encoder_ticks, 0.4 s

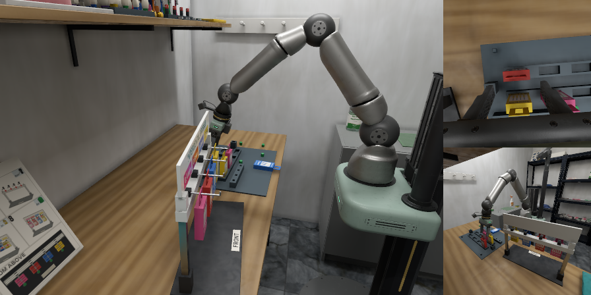R joints 12 32 11 102 -10 32 5, 614 -26 138, 26 0 -97, 0 -100 0, 72. Torso joints 518. Base. Camera 306 994 573, 24 -89 -38, -96 -26 1
2179,2408,2178,3212,1931,2410,2107,72,518,0,0,2048

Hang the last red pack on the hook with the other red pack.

2169,2434,2167,3205,1925,2390,2118,72,518,0,0,2048
